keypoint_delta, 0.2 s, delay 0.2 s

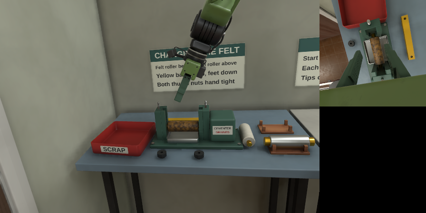R 42 245 776, -42 90 8, 19 0 98, 54. Base. Camera 411, -3 33 94, 100 9 0

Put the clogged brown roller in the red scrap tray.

R473569511503500499503501499 B500500500
